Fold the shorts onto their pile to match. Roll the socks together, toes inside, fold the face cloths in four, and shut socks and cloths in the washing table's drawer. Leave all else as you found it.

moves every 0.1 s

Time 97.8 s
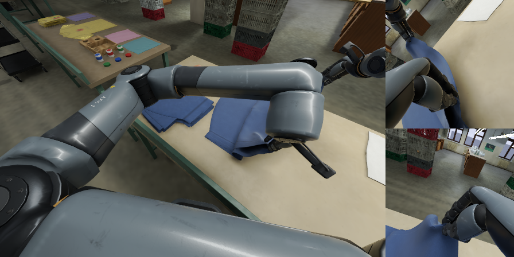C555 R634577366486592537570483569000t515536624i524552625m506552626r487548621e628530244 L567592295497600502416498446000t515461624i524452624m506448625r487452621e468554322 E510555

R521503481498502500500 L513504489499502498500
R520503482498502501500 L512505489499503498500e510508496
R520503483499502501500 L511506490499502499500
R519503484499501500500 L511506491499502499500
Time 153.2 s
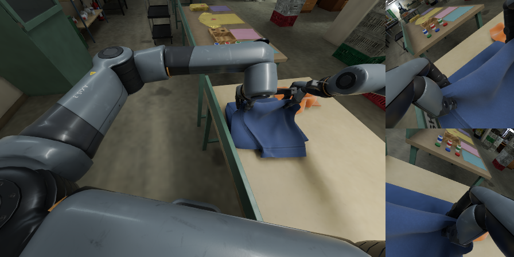C555 R603597353483598502514500599003t516533623i524551625m506554623r487549622e628528245 L558597345517599500497500400002t514467623i524450625m506447624r487451622e459545324 E510555

hold
L499500501
R499499501 L499500501
hold
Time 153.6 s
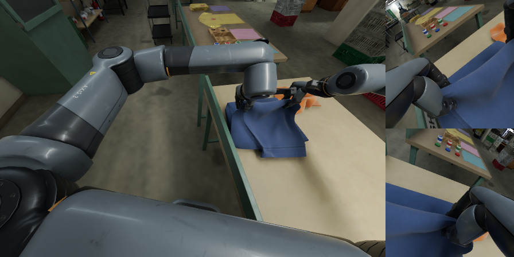C555 R603597353483598502514500599003t516533623i524551625m506554623r487549622e627528245 L558597345517599500497500400002t514467623i524450625m506447624r487451622e459545324 E510555

hold
hold
R499503505 L499503505
R498507510 L498507511
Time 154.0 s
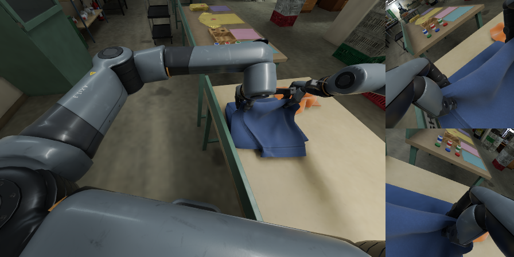C555 R602597354483598502514500599003t516533623i524551625m506554623r487549622e627528246 L558598346517599500497500400002t514467623i524450625m506447624r487451622e458545324 E510555

R497509514500499500500 L497509514
R497510515 L497510515500499500500e498509500
R497510515500499499500 L497510515
R497510515 L497510515500499500500
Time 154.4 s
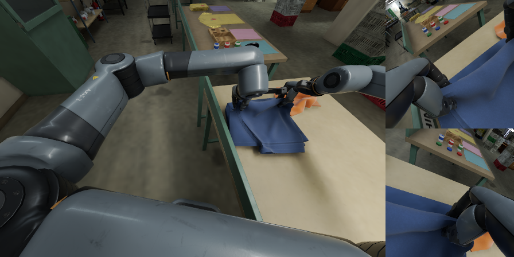C555 R601602360483599502513500599003t516533623i524551625m506554623r487549622e626530253 L557602352517599500497500400002t514467623i524450625m506447624r487451622e458549324 E510555

R497511516 L497511516500499501500
R496511516501499500500 L497511516500499501500
R497510516501499499500 L497510516500499500500
R497509515 L497510515500499500500
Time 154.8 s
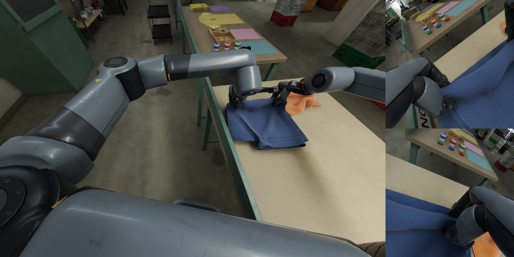C555 R600606366484599502512500599003t516533623i524551625m506554623r487549622e624533260 L556607359516599499499500400002t514467623i524450625m506447624r487451622e458551324 E510555

R497509513500499500500 L497509513
R498508511500499500500 L498508511501499500500
R499505507 L499504507
hold
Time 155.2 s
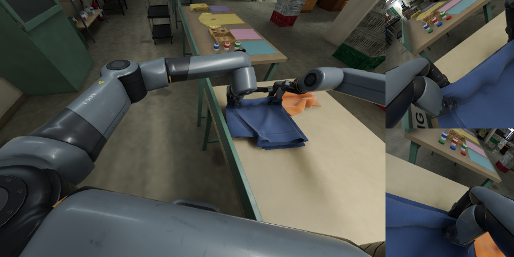C555 R599610372484599501511500599003t516533623i524551625m506554623r487549622e623536265 L555611364516599500500500400002t514467623i524450625m506447624r487451622e459552323 E510555

hold
hold
R500500503t505535484 L500500503
R500500505t504526490i499485493m500499498r500505501 L500500505t506473490i499514493m500503497r500495500
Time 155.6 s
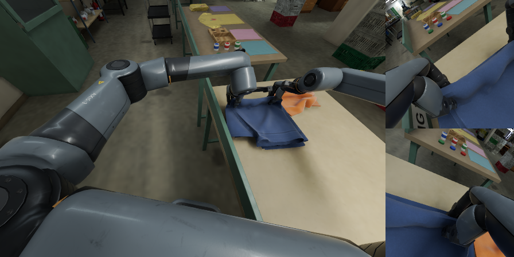C555 R599610372484599502511500599003t516533623i524551625m506554623r487549622e623536266 L555610365516599500500500400002t514467623i524450625m506447624r487451622e459552324 E510555

R499500506t502502499i501511501m500514501r498521502 L500500506499500500500t504498499i501490501m500487500r498480501
R500499506t501479501i502526501m500526502r497532501 L500499506t503520501i503473501m500475500r497470500
R500499506500501500500t501473501i503534500m500522501r497531499 L500499505500500500500t503528501i503467499m500472500r497470499
R500499505t500473500i502525498m500517500r498517497 L500499505t501528500i503473498m500479500r498482498
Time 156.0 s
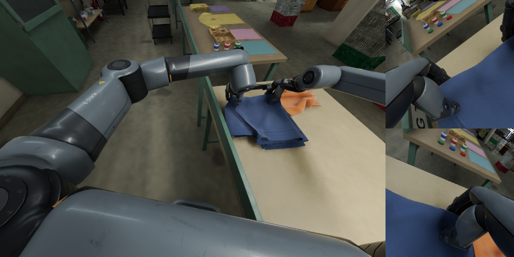C555 R599610374484599502511500599029t517525624i525568627m506572625r485574624e622537268 L555610367516599500500500400027t516475624i525433626m506429625r485427623e459552323 E510555

R500499505t500488499i501512498m500509499r499507498 L499499505t500512499i501488498m500491499
R499499505t500497500i500502499 L499499505t500502500m500498500
R499500505t500501500 L499499505i500501500
R499499505500501500500i500499500 L500499505
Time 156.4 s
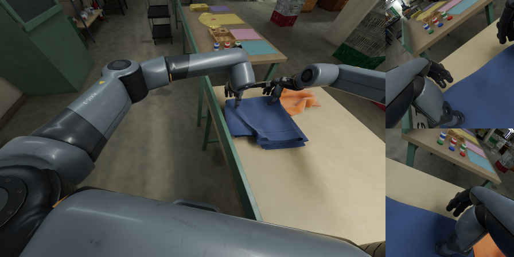C555 R599610377484599502512500599061t517508624i527586625m506585624r484585621e621538269 L554610369516599500500500400061t517493624i527415624m506415624r484415621e460552323 E510555

R499499505 L499499505t500499500
R499499505 L499499505
R499499505 L499499505
R498499505 L499500505
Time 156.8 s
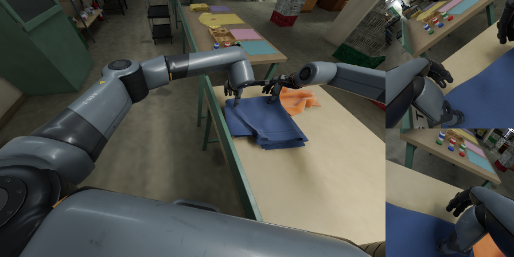C555 R599609379484599502513500599060t517508623i527585625m506585624r484585621e620538271 L554610372516599500500500400060t517492624i527415624m506415625r484415621e460552323 E510555

R499499505500501500500 L499500505
R499499505 L499499505
R499499505 L499499505
R499499505 L499499505
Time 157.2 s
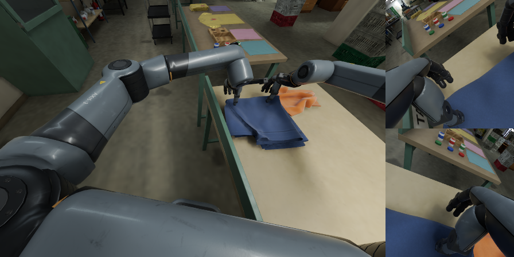C555 R598609382484599502513500599060t517508623i527585625m506585624r484585621e618539273 L554609374516599500500500400060t517492624i527415624m506415625r484415621e460552323 E510555

R499500505500501499500 L499499505
R499500505 L499499505
R499499505 L499500505
R499499505 L499500505
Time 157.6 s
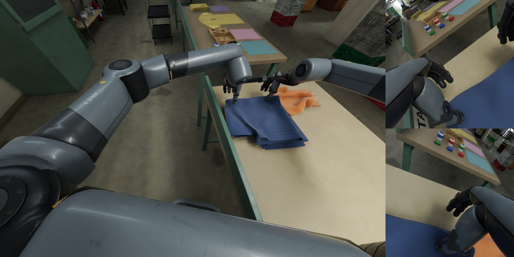C555 R598609384485599502514501599060t517508623i527585625m506585624r484585621e617539275 L553609376516599500500500400060t517492624i527415624m506415625r484415621e460552323 E510555

R499499505 L499499505
R499499506500501500500 L499499505
R499499506 L499499505
R499499505 L499500505
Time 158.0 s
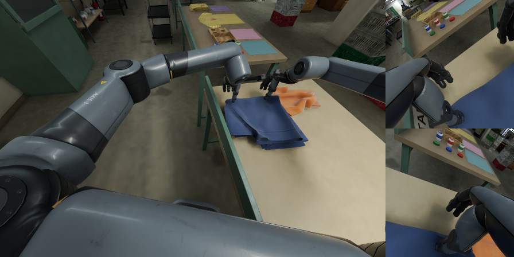C555 R597609386485599502515501599060t517508623i527585625m506585624r484585621e616540277 L553609378516599500500500400060t517492624i527415624m506415625r484415621e461552323 E510555

R499500505 L499500505
R499500504501501500500 L499499505
R499500502
R500499501500500500500
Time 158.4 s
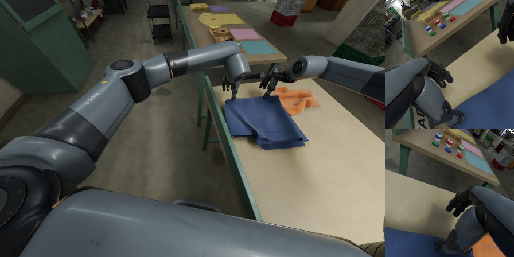C555 R597609388485599503516500599060t517508623i527585625m506585624r484585621e615540278 L553609381516599500500500400060t517492624i527415624m506415625r484415621e461552323 E510555

hold
hold
R501487499500502499500 L499487500500500501500
R502474499500503498500 L498474500500500502500
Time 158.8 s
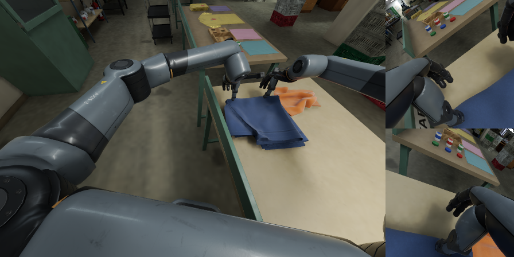C555 R597607388485599502517500599060t517508623i527585625m506585624r484585621e614539278 L552607380515599500500500400060t517492624i527415624m506415625r484415621e461551323 E510555

R502468499500504497500e498478497 L496468498500500503500
R502469497499504497500 L495469497500500503500
R504470496499505498500 L492471499500500502500
R505473495499505498500 L489473498500501502500
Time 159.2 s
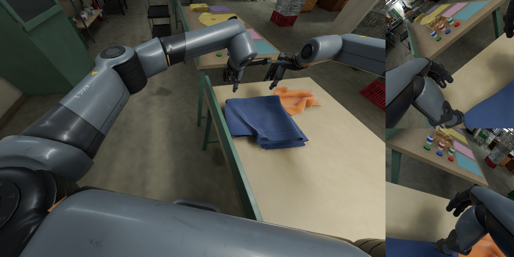C555 R599593387489599503523500597060t517508623i527585625m506585624r484585621e614530277 L550593380512599500500500400060t517492624i527415624m506415625r484415621e460544324 E510555

R506473492499506497500 L486473495500501503500
R507472489499506497500 L482472494
R508473486499506498500 L477473493500501502500e478490500
R509474484498506498500 L473475491500501503500e475491499
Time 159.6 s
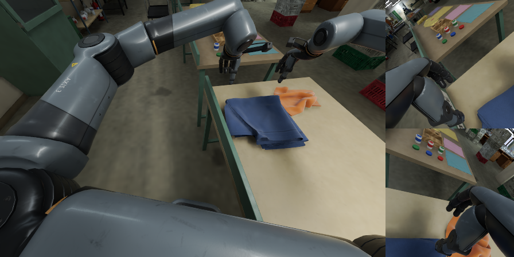C555 R602581382492600503532500595060t517508623i527585625m506585624r484585621e615523272 L542581378508600500498501400060t517492624i527415624m506415625r484415621e452538324 E510555

R511476482498506497500 L470477490499500503500e474490498
R512478479499506497500 L467478489499500503500e469491496
R512481477499506498500 L464481488500501503500
R512483476499506498500 L462483487500501503500
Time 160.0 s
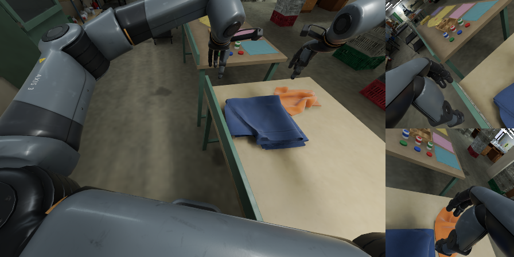C555 R607571373496600502541500591060t517508623i527585625m506585624r484585621e618518264 L527572373504600501497501400060t517492624i527415624m506415625r484415621e439534322 E510555

R512486475499506498500 L460486486
R512488475499505498500 L460489487499500502500
R512491476499504498500 L461492487499501503500
R511494478498504498500 L464494488
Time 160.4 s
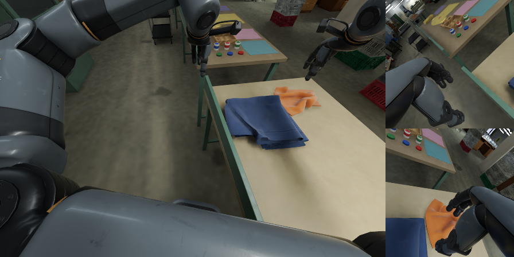C555 R612567364499600501547499588060t517508623i527585625m506585624r484585621e621516254 L512567368502600501497501400060t517492624i527415624m506415625r484415621e423531317 E510555

R507496486 L478497493
hold
hold
hold
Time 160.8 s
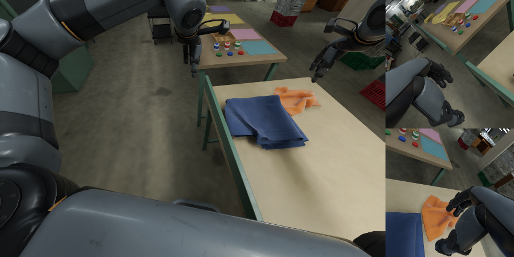C555 R614565359500600500550500587060t517508623i527585625m506585624r484585621e622516251 L504566365501600500496500400060t517492624i527415624m506415625r484415621e418531314 E510555

hold
hold
L499499499
R500500499 L499499499
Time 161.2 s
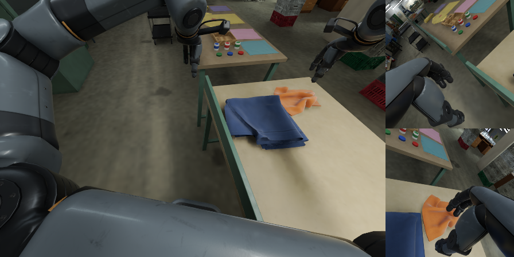C555 R614565359500600500550500587060t517508623i527585625m506585624r484585621e622516251 L504566365500600500496500400060t517492624i527415624m506415625r484415621e418531314 E510555

hold
hold
hold
B499500501
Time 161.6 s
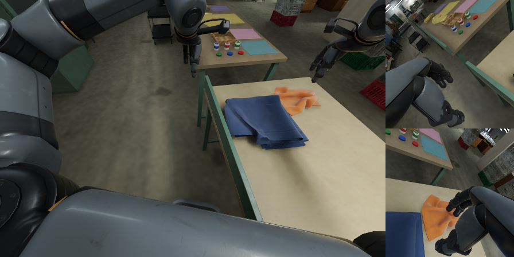C555 R614565359500600500550500587060t517508623i527585625m506585624r484585621e622516251 L504566365500600500496500400060t517492624i527415624m506415625r484415621e418531314 E510555

B494500501
B488500502
B482500502
B476500503
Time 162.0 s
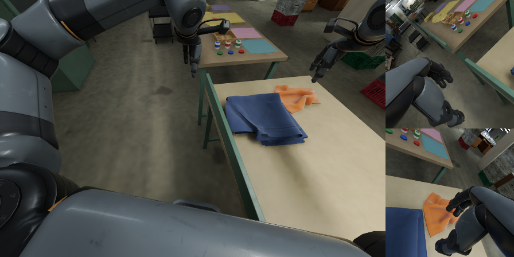C555 R614566358500600499550500587060t517508623i527585625m506585624r484585621e622516252 L504566365500600500496500400060t517492624i527415624m506415625r484415621e418531315 E510555

B469500504
B464500505
B459500505
B454500506
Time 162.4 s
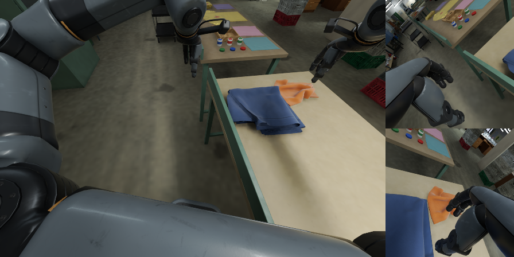C555 R614566358500600499550500587060t517508623i527585625m506585624r484585621e623516253 L504566365500600500496500400060t517492624i527415624m506415625r484415621e418531317 E510555

B449500506
B444500507
B440499507
B437499508
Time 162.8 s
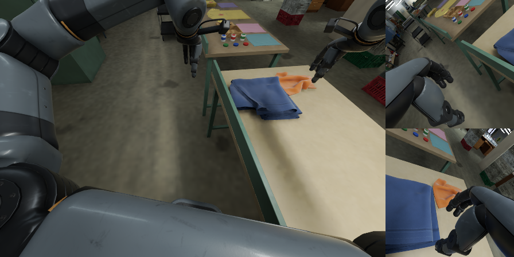C555 R614566359500600499550500587060t517508623i527585625m506585624r484585621e623516254 L504566365500600500496500400060t517492624i527415624m506415625r484415621e419531318 E510555

B434499507
B432500506
R500499499 B430500507
B429499508
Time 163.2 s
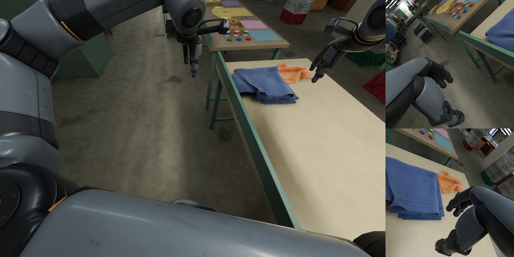C555 R614565359500600499550500587060t517508623i527585625m506585624r484585621e623516254 L504566365500600500496500400060t517492624i527415624m506415625r484415621e419531318 E510555

B428499510
B427499508
B428500507
B429500507
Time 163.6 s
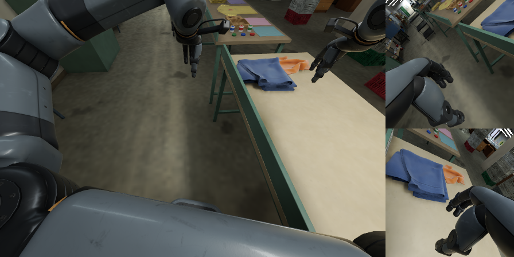C555 R614565359500600500550500587060t517508623i527585625m506585624r484585621e623516255 L504566365500600500496500400060t517492624i527415624m506415625r484415621e419531318 E510555

B430500508
B432499509
B435499508
B438499507
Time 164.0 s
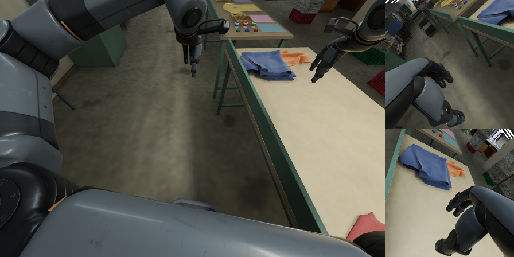C555 R614565359500600500550500587060t517508623i527585625m506585624r484585621e622516251 L504566365500600500496500400060t517492624i527415624m506415625r484415621e418531314 E510555

B441500505
B445500505
B449500505
B454500506
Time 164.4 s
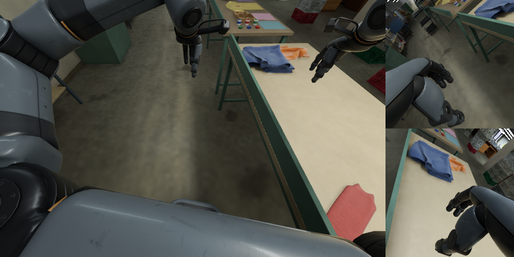C555 R614565359500600500550500587060t517508623i527585625m506585624r484585621e623516254 L504566365500600500496500400060t517492624i527415624m506415625r484415621e418531317 E510555

B460500505
B465500505
B470500504
B476500503
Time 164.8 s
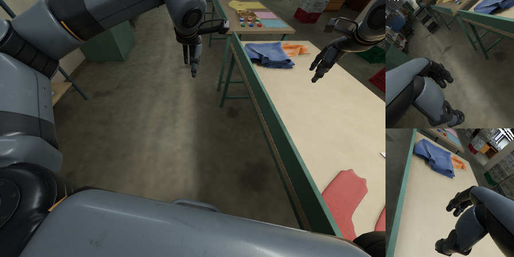C555 R614565359500600500550500587060t517508623i527585625m506585624r484585621e622516252 L504566365500600500496500400060t517492624i527415624m506415625r484415621e418531316 E510555

B483500502
B489500501
B495500500
B499500497
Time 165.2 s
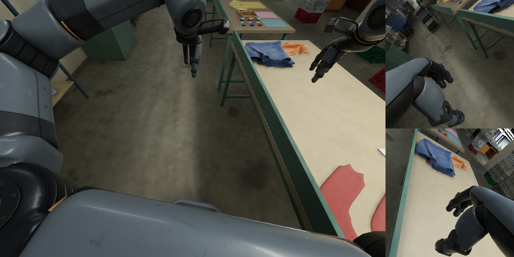C555 R614565359500600500550500587060t517508623i527585625m506585624r484585621e622516251 L504566365500600500496500400060t517492624i527415624m506415625r484415621e418531314 E510555

B502500491
B504500482
B505500473
R502500499 L502500500 B506500465
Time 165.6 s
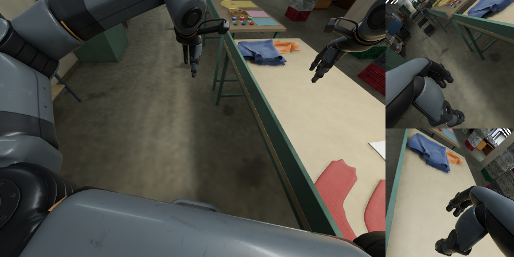C555 R614565359500600499550500587060t517508623i527585625m506585624r484585621e622516252 L504566365501600500496500400060t517492624i527415624m506415625r484415621e417531313 E510555

R502500499 B507500459
B509499453
R501500500500501500500 L501500500 B510499447
B511499441
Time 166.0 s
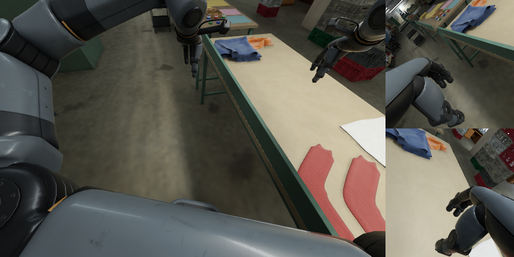C555 R615565358500600499550500586060t517508623i527585625m506585624r484585621e622516251 L505566365500600500496500400060t517492624i527415624m506415625r484415621e418531314 E510555

B512499436
R501500499 B513499431
L501500499 B513499427
B514499424
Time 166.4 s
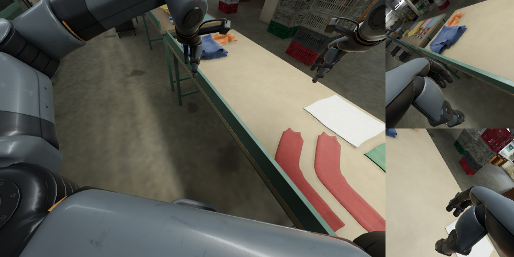C555 R615565358500600499551500586060t517508623i527585625m506585624r484585621e621516253 L505566365500600500496500400060t517492624i527415624m506415625r484415621e416531311 E510555

B514499422
R500500499 B515498419
B515498418
B515498418
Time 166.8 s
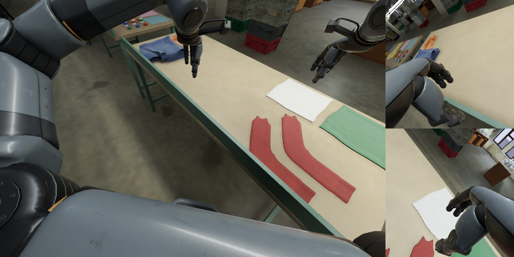C555 R615565358500600499551500586060t517508623i527585625m506585624r484585621e621516253 L505566365500600500496500400060t517492624i527415624m506415625r484415621e415531311 E510555

B515498419
B515498420
B515498422
B514498424
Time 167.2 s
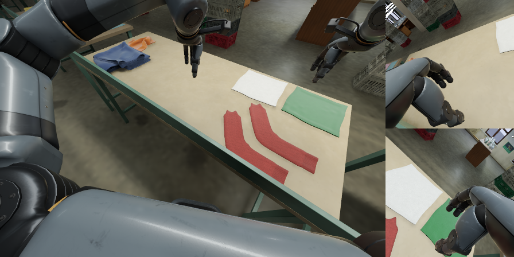C555 R615565358500600499551500586060t517508623i527585625m506585624r484585621e622516250 L505566365500600500496500400060t517492624i527415624m506415625r484415621e418531314 E510555

B513499427
B513499432
B512499436
B511499440
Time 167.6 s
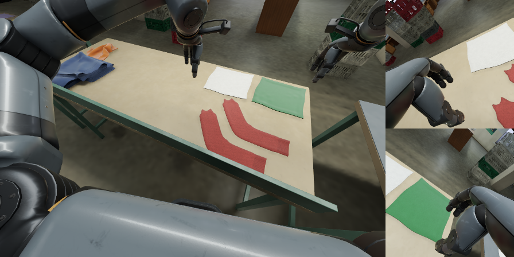C555 R615565358500600499551500586060t517508623i527585625m506585624r484585621e621516252 L505566365500600500496500400060t517492624i527415624m506415625r484415621e416531312 E510555

B510499445
R499499500 L499499499 B509499452
B507499459
B506499466
